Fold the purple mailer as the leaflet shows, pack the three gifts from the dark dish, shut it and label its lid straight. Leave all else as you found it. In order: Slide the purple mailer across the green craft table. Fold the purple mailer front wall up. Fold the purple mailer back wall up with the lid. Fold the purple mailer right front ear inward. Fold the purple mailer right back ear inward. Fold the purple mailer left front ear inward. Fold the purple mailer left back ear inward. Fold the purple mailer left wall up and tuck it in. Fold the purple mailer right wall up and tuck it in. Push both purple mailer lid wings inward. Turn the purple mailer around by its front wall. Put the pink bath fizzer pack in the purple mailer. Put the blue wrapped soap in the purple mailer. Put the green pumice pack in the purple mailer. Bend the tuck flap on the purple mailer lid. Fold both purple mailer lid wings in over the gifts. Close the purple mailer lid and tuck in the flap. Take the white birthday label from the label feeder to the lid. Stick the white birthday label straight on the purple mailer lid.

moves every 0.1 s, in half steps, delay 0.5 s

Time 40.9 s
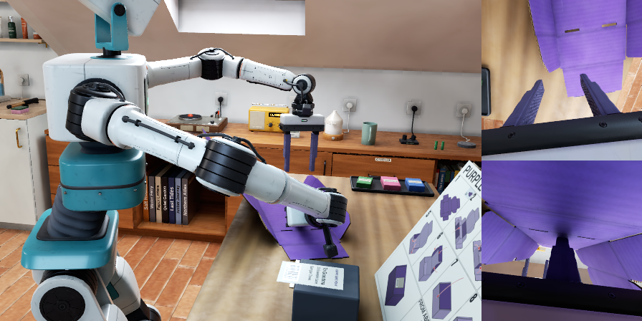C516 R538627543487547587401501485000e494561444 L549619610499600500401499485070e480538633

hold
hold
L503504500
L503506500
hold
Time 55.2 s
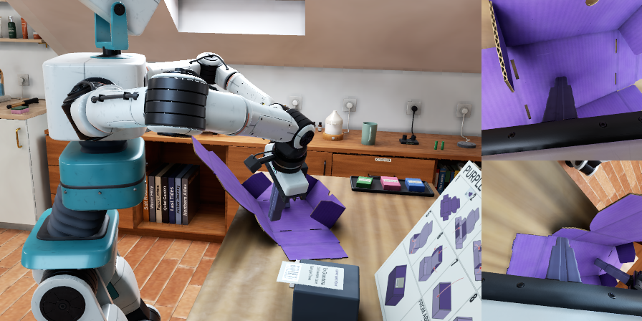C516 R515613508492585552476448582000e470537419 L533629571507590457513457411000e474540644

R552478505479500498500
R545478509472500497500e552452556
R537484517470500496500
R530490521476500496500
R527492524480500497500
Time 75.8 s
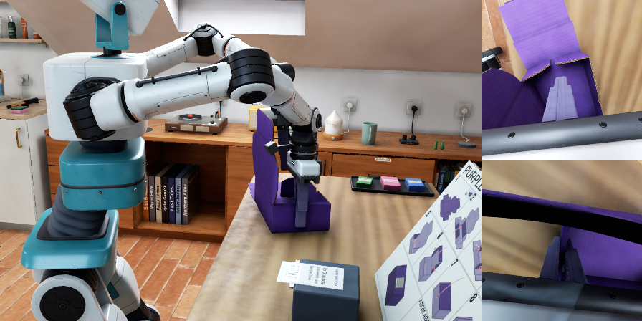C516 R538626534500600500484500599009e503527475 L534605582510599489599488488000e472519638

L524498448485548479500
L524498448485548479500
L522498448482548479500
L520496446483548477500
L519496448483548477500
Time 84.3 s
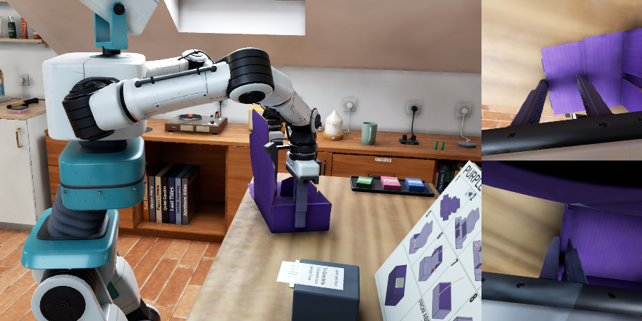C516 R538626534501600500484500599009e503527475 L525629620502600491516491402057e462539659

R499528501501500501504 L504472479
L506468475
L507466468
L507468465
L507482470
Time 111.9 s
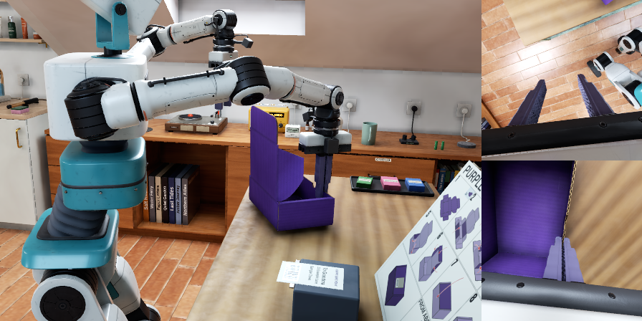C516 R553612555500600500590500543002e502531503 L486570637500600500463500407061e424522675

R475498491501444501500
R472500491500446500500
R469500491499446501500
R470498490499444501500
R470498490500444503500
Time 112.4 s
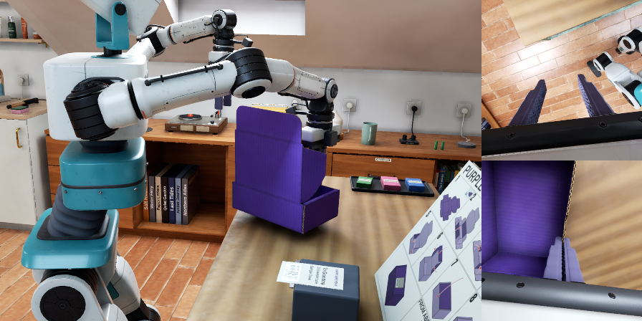C516 R548610553500600500556500583002e502528497 L486570637500600500463500407061e424522675

R472500491501444501500
R472500491500444500500
R469500491499444501500e496488482
R469500491499446501500e496490479
R470500490499446501500
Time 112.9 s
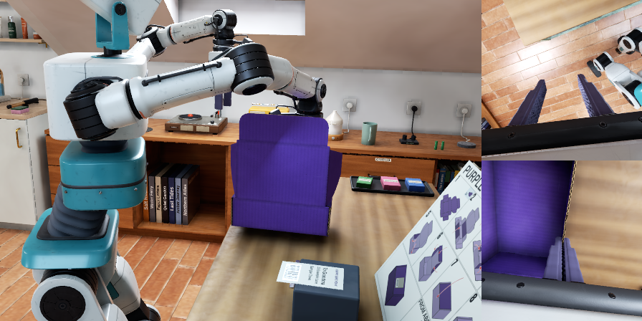C516 R540610551500600500506500600002e503525489 L486570637500600500463500407061e424522675

R470498490499444501500
R468500490500444500500
R469500488500444500500
R470498490499444501500
R472506491499444501500
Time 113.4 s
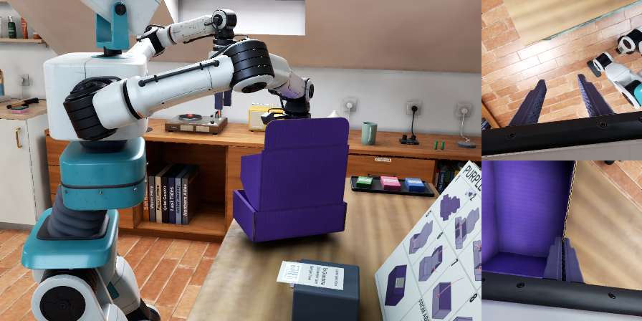C516 R533610548500600500459500591002e502524483 L486570637500600500463500407061e424522675

R473518493500446500500
R480528494500456500500
R487540496500470500500
R494538497500482500524
hold
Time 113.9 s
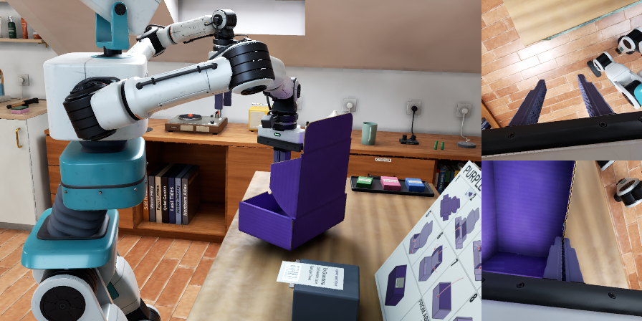C516 R525611546500600500418500557002e502524477 L486570637500600500463500407061e424522675

hold
hold
hold
hold
R499476501e494480500
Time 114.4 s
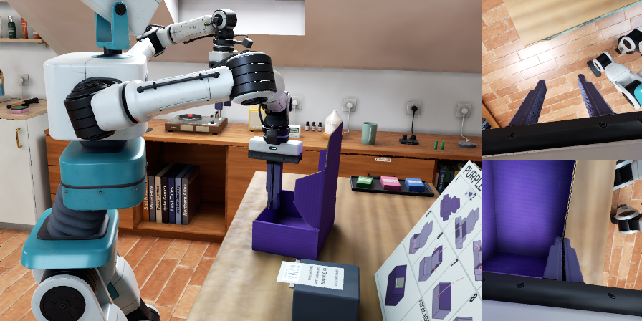C516 R522618545500600500406500534002e503528475 L486570637500600500463500407061e424522675

R497434500
R489412494499494499474
R477416486497484497500
R478438477494466497500
R485464476492448494500
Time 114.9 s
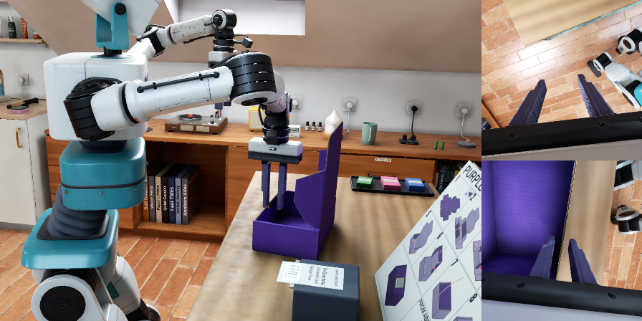C516 R522615545500600500406500534026e503527475 L486570637500600500463500407061e424522675

R492480474490436493500
R495484474489432491500
R495484474489432491500e490486484
R495484474489432491500e489486483
R495484474489432491500e489490477
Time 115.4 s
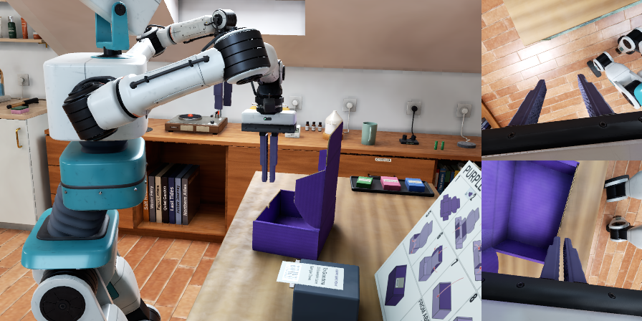C516 R517598540504600497401504510000e499517470 L486570637500600500463500407061e424522674

R495486477487432493500e490494473
R495486477489432491500e489494472
R495484477489432491500
R495484477489432491500
R495484477489432491500
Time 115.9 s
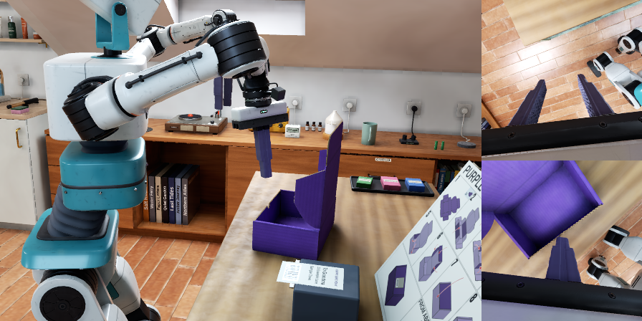C516 R516593533518598493419511442000e496515464 L486570637500600500463500407061e424522674

R493484479489434491500
R493484479489434491500
R493486482490440493500
R494488486492450494500e480502466
R496492490493466496500
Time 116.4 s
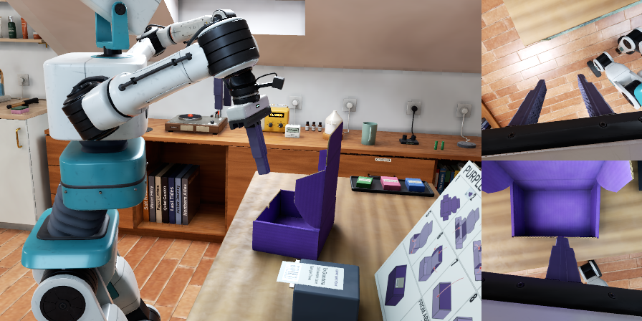C516 R514590527528596498466508406000e493514454 L486570637500600500463500407061e424522675

hold
hold
hold
B500500499
B500500495
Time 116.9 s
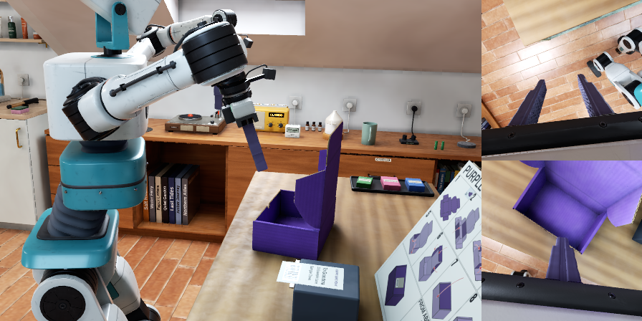C516 R513586523534594506516500401000e488516444 L486570637500600500463500407061e424522675

B500500490
B500500485
B500500479
B500500474
L501500499 B500500469
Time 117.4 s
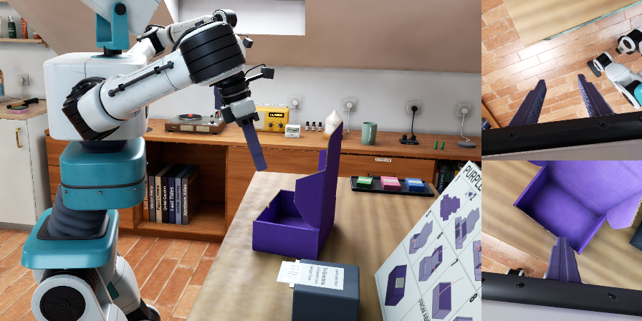C516 R512586522534594505515500401000e487516444 L486570637500600500463500407061e424522674

B500500464
R500500497 B500500459
B500500454
B500500450
B500500446
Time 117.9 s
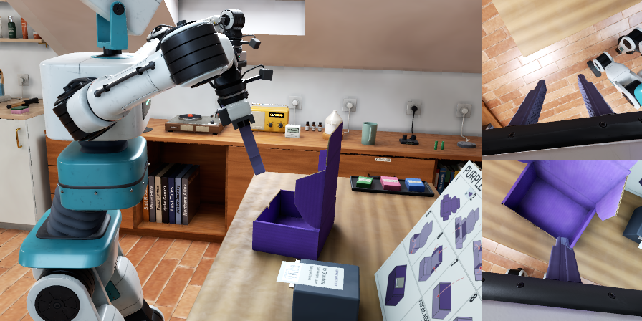C516 R511586513534594502507500400000e479516437 L494570629500600500455500411061e436522672

B500500442
B500500438
L500500497 B500500434
B500500431
B500500428
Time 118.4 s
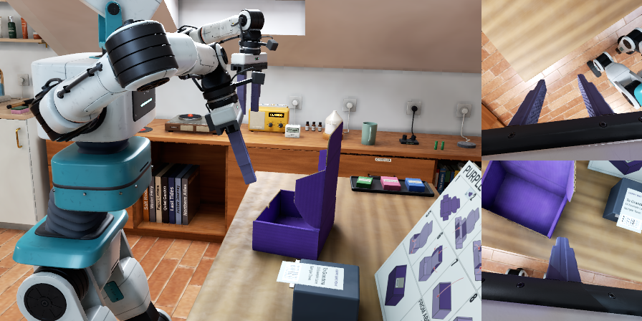C516 R504586495534594496489500401000e459516426 L509570612500600500440500420061e459522665

B500500425
B500500422
B500500420
B500500419
B500500417
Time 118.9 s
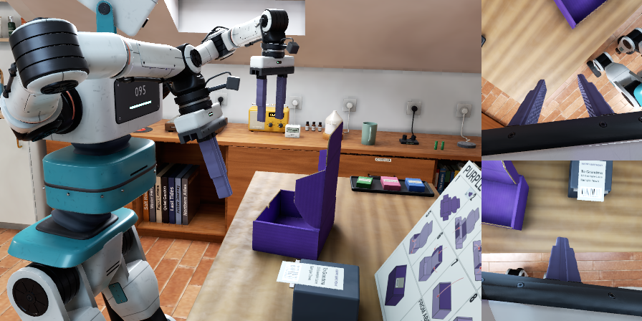C516 R487586469532594487461500408000e428516416 L525570580500600500420500440061e489522647

B500500416
R499500499 B500500415
B500500415
B500500414
B500500414
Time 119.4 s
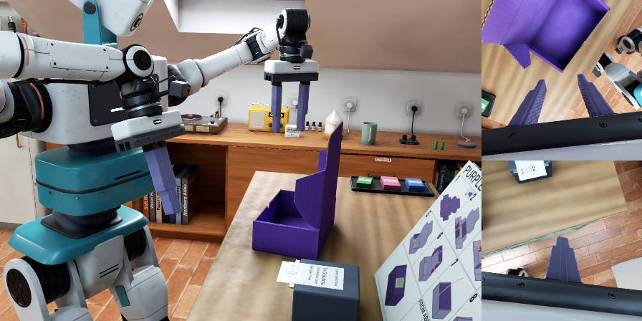C516 R461586448526594478435500424000e389516415 L531570542500600500405500468061e517522617

B500500415
B500500416
B500500417
B500500418
B500500420
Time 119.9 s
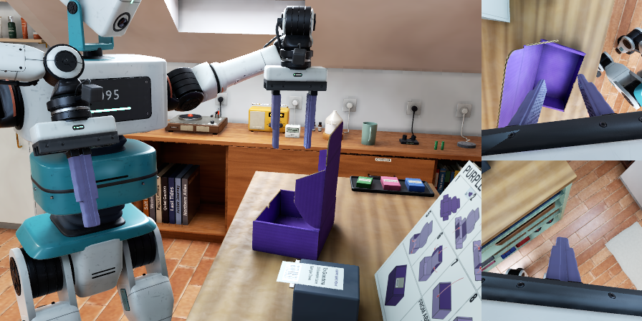C516 R428586435518594471414500449000e349516428 L525570502500600500400500500061e536522578

B500500422
B500500425
R501500501 B500500428
B500500431
B500500434
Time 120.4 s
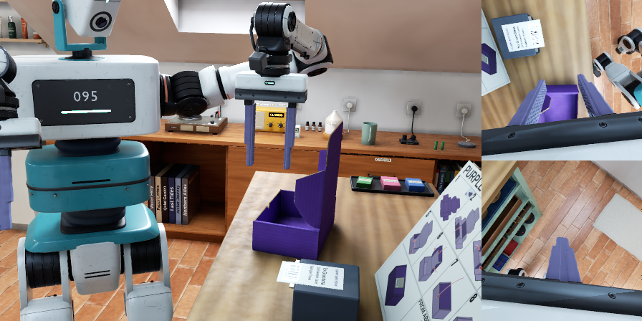C516 R394586433508594467402500478000e317516451 L507570467500600501405500531061e541522535

B500500437
B500500441
B500500445
B500500449
B500500453
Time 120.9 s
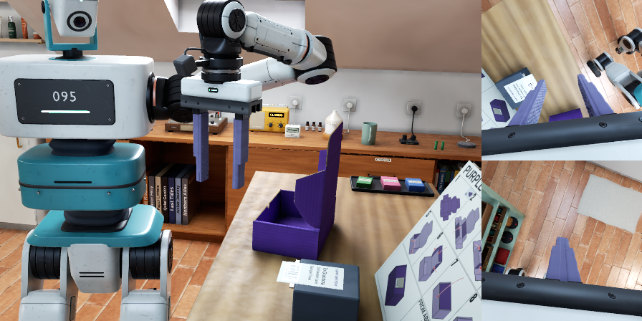C516 R369586440500594466400500502000e296516478 L486570445500600501415500553061e534522499

L503500500 B500500458
B500500463
R501500499 B500500468
B500500473
B500500478
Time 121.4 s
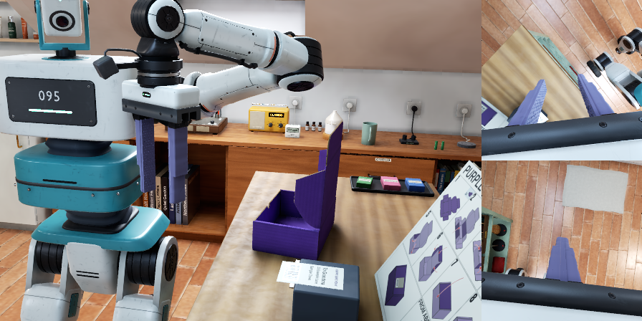C516 R349586449493594467403500523000e286516502 L465570431500600500428500569061e523522474

B500500484
R501500499 L501500501 B500500489
B500500494
hold
hold
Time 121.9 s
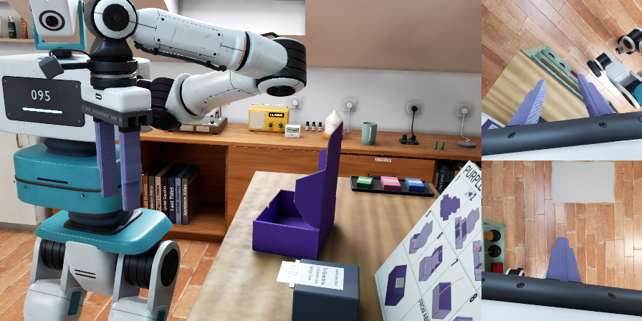C516 R338586457488594468406500534000e282516516 L451570424500600500437500577061e515522461

hold
B496500501
B488500503
B479500506
B470500509
B462500511
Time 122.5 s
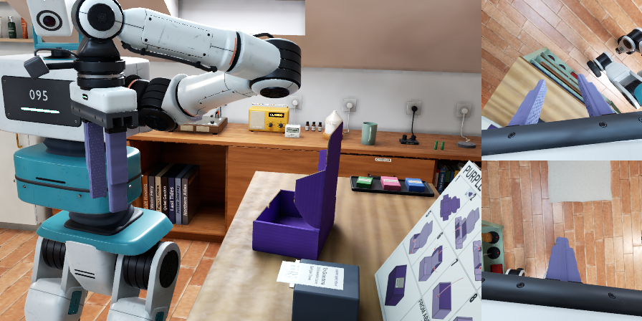C516 R337586458488594468407500536000e282516519 L450570424500600500438500578061e513522459

B455499513
B449499515
B444499516
B439499518
B435499519
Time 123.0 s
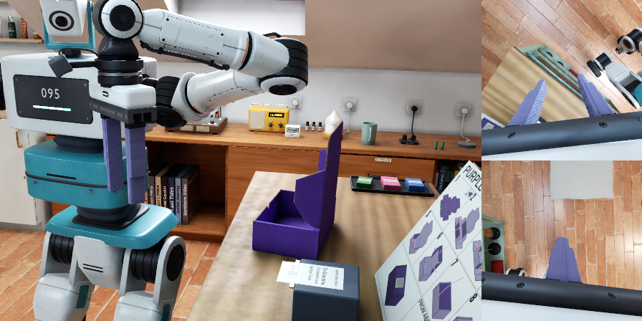C516 R344586468489594468406500533000e287516527 L457570437500600501436500577061e520522474

B432499520
B431499520
B431499521
L500500500 B431498521
B433498520
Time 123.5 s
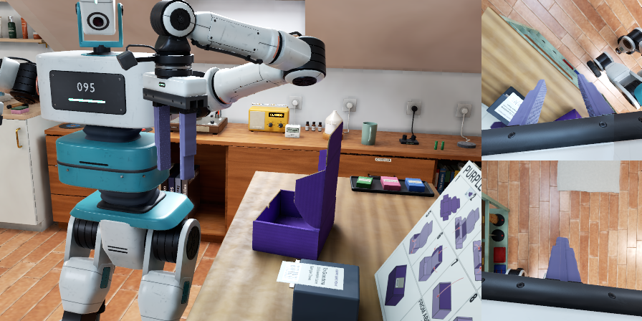C516 R359586494491594467404500527000e298516549 L474570470500600500431500572061e534522511

R500500500 B435499519
B439499518
B444499516
B450499515
B456500513
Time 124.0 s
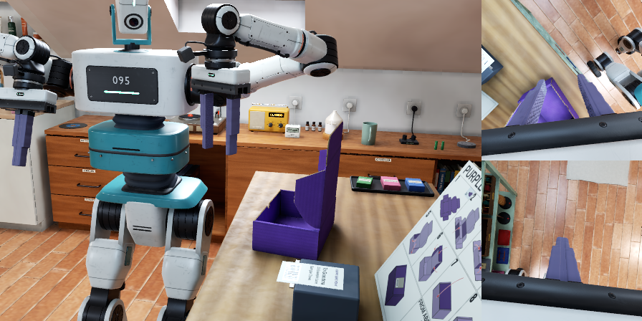C516 R376586529494594466402500519000e310516577 L493570516500600500425500566061e548522557

B463500511
B471500508
B480500506
B488500504
hold
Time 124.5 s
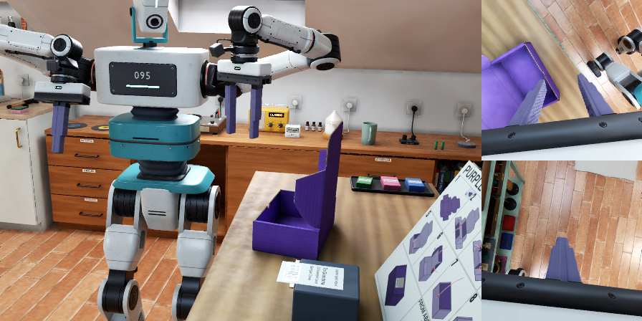C516 R386586554496594466401500513000e318516599 L503570547500600500421500562061e556522593

hold
hold
hold
hold
L528528520499502501506
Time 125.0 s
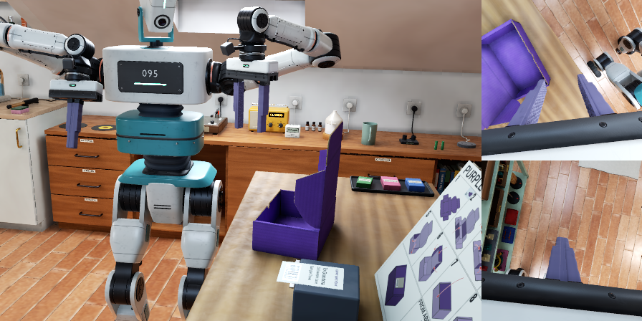C516 R389586561496594466401500512000e320516606 L506570556500600500420500561061e559522606

L555556539497502503500
L566566547496502504500
L565564546496504504500
L565562546496504501500
L566560547496504501500
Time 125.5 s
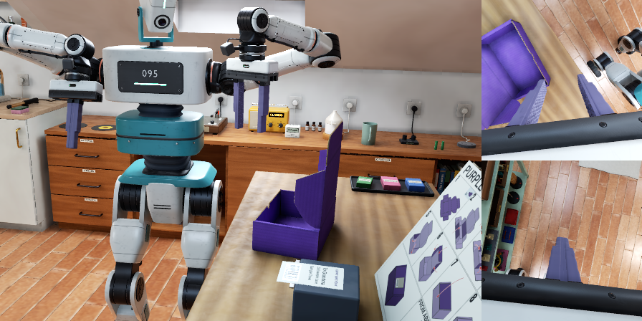C516 R388586561496594466401500512000e320516606 L510574559499600500421500561061e561525608

L572554547499500501500
L577544547501496501500
L583532547503492497500e494548579
L589524547504488496500e492518578
L592520547506486494500e492498578
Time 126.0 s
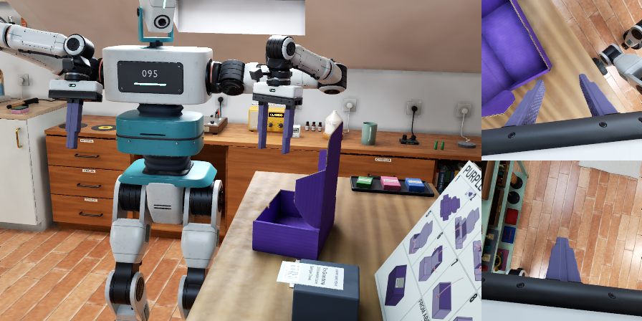C516 R389586561496594466401500512000e320516606 L528591572496600495423500564067e570549630

L592516547506486497500e490488569
L593514546506488497500e488478565
L592516547504488496500e487464564
L592518547506488494500e488454554
L593516546506486494500e488448545
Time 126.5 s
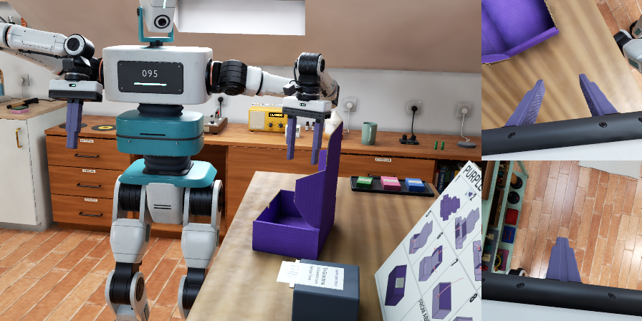C516 R389586561496594466401500512000e320516606 L551599585498600497417499556067e569560653

L592516545506486494500e491446534
L593516546507486496500e491462520
L594516545511484494500e500482500
L594516545516482493500
L593516543517482492500
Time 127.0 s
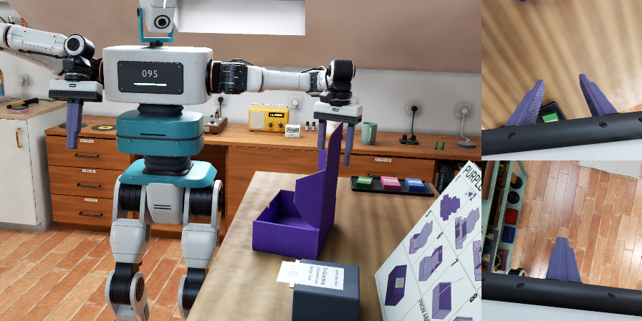C516 R389586561496594466401500512000e320516606 L574603596500600502412499547067e565550668

L593516543517482492500
L592516542518484493500e513498462
L589516542517484494500
L576512535514486494500
L558508527511488494500
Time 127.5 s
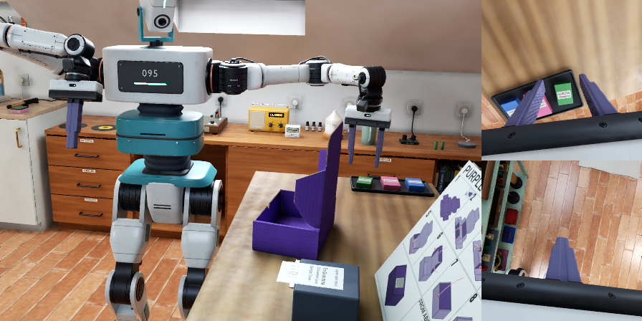C516 R389586561496594466401500512000e320516606 L602608610503599515405499531067e565543668

L532506513507494496500
hold
hold
hold
hold
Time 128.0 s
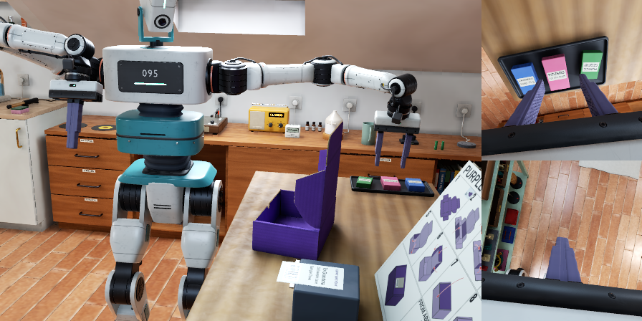C516 R389586561496594466401500512000e320516606 L621611620504596528402499518067e569542657

hold
hold
L500500497
hold
hold
hold
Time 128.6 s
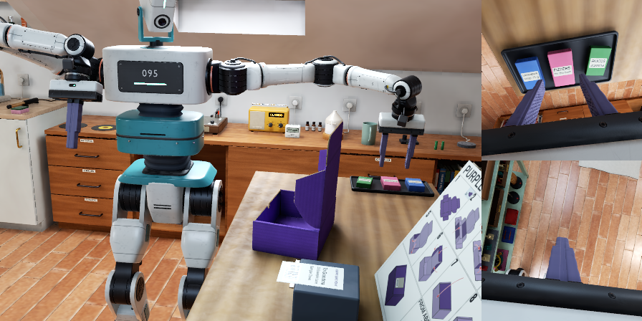C516 R389586561496594466401500512000e320516606 L623611620505596529402500518067e569542656

L496510496
L493522493
L496542501
L501558513e499514507
L504558518e499514507
L503546514499498499497
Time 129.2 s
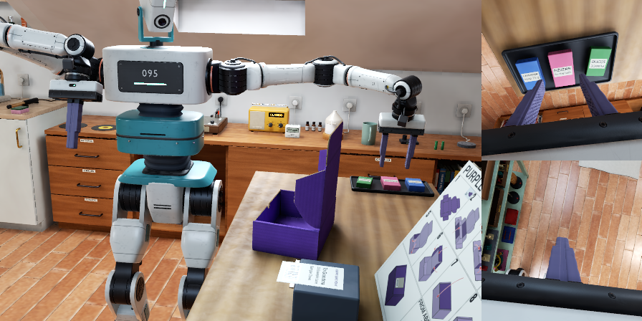C516 R389586561496594466401500512000e320516606 L622612619505596529402500518067e569542656

L500524508
L500508503500500500500
hold
hold
L500498500500500500497
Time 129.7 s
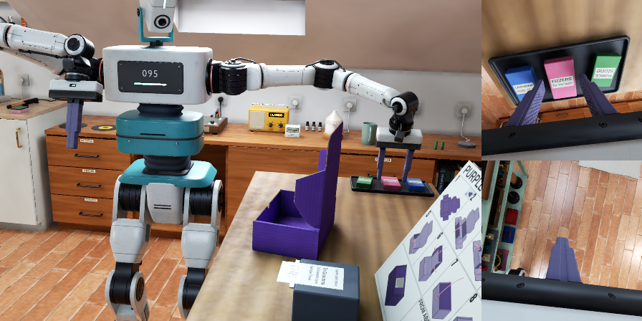C516 R389586561496594466401500512000e320516606 L622625622505596529401500517067e569545656

hold
L500500500500500500497
hold
L500500500500500500497
hold
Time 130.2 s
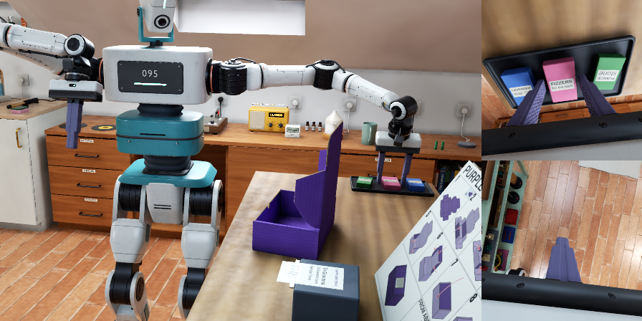C516 R389586561496594466401500512000e320516606 L622626622505596529401500517061e569545656

L500500500500500500497
hold
L500500500500500500497
hold
hold
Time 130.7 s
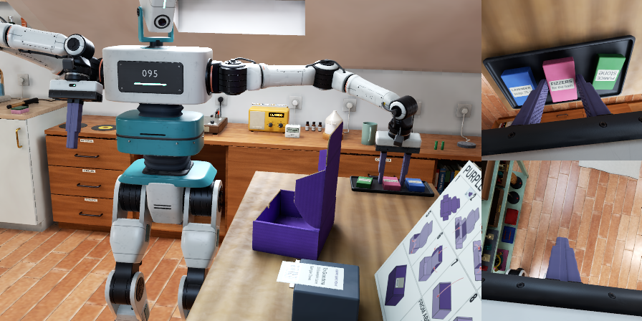C516 R389586561496594466401500512000e320516606 L622626622505596529401500517055e569545656

L500494500
L493458496
L480424491499502501500
L452430480494514503500
L427456465490526504500e485500548
L413476457487530507500
L407484454487530507500
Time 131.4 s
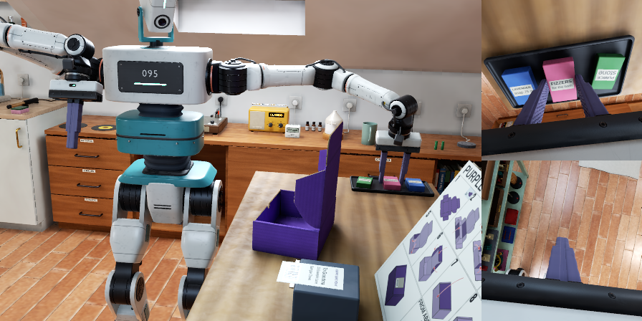C516 R389586561496594466401500512000e320516606 L622622622505596529401500517051e569544657

L404486454487528507500
L403486455487528507500e491510523
L404486454487528507500
L404488454489528508500
L403488453493530507500
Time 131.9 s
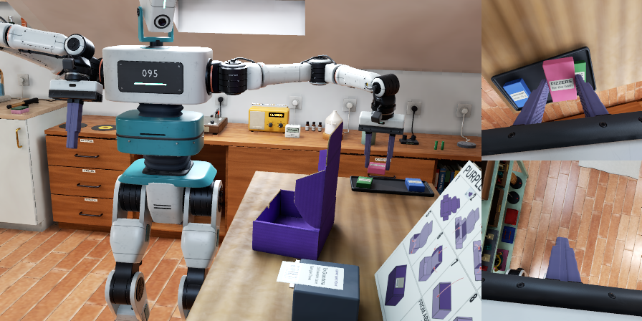C516 R389586561496594466401500512000e320516606 L600610611507598517409499540051e565542668

L403488453496530504500e510504476
L406488455500528503500e516510462
L408488455500528503500
L407490454499528501500
L407490454499528501500
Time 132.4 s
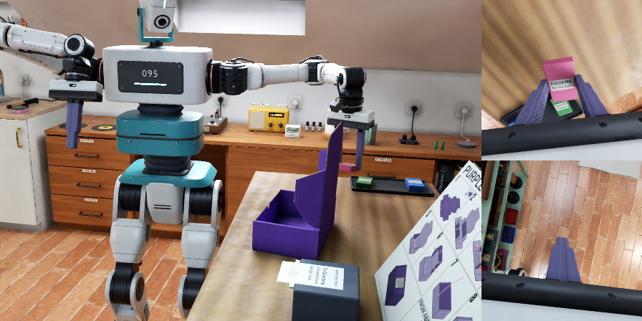C516 R389586561496594466401500512000e320516606 L574606599506600507423500564051e564543670

L411488450500530503500
L420490441500530500500
L437494425500534497500
L453496412501538493500
L463498405500538492500
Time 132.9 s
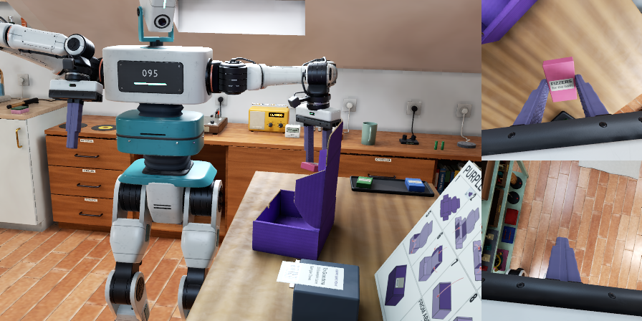C516 R389586561496594466401500512000e320515606 L549603587507600504443501582051e569544656

L467498404500538492500
L468498402499538490500
L468498402500538489500e467504401
L467498401500538489500e461502406
L468496399499538490500e455498415
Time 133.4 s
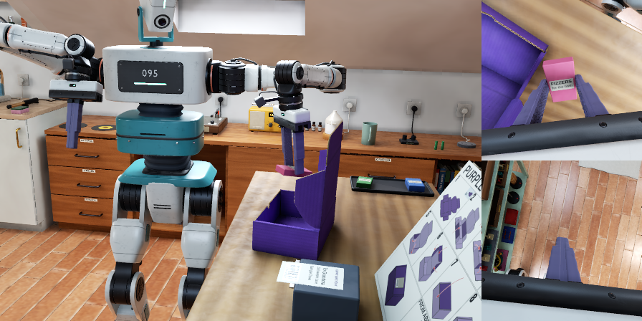C516 R389586561496594466401500512000e320515606 L536602567513599503470501595051e570546626

L470496401499538490500
L471498402499538490500
L484510407499536490500
L499522414497530491500
L520534441499518496500
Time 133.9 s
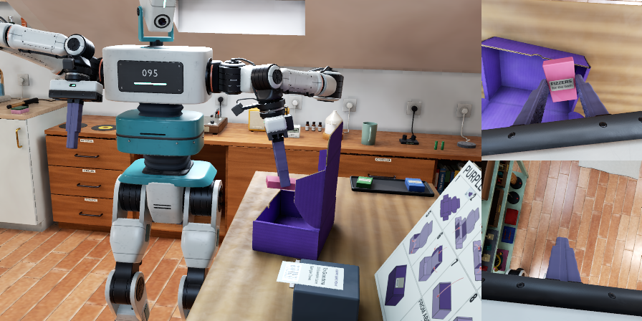C516 R389586561496594466401500512000e320516606 L527601540522598498505501600051e559547599

L534538469
L528524489
hold
L503500500
hold
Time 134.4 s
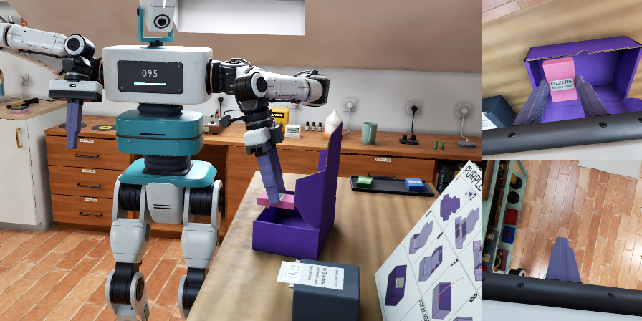C516 R389586561496594466401500512000e320515606 L525607516527596491534499594051e548548584

hold
hold
hold
hold
hold
L503542497
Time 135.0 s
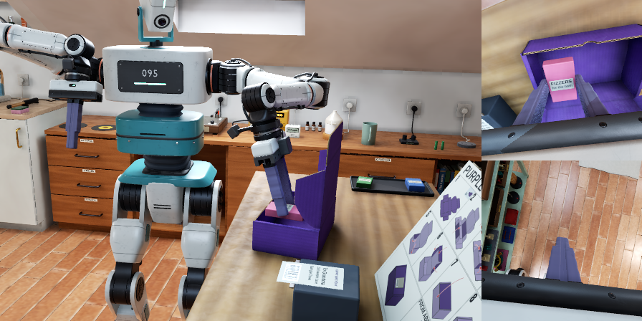C516 R389586561496594466401500512000e320515606 L528609516527596490534500594051e549549586

L504582493
L501588493500502500500
L499566493499502499507
L497536497
hold
L500500500
L500492500
L491458506
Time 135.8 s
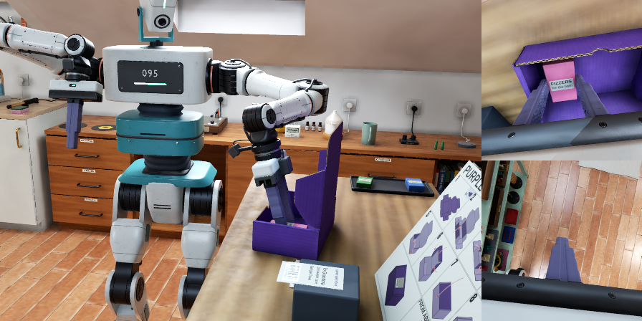C516 R389586561496594466401500512000e320515606 L528625514528596490534500594051e548555585

L483420511
L477402517
L477408525501498501503
L500444554501486504500
L523480584501472510500
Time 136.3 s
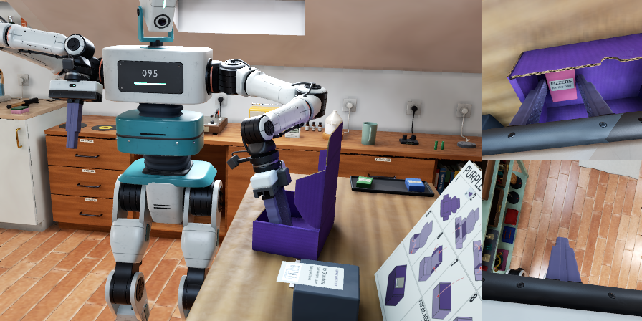C516 R389586561496594466401500512000e320516606 L527623514528596490534500594058e548554585

L537496598501468513500
L537498601501468513500
L536498599501466510500
L536498599503466511500
L536498599503466511500
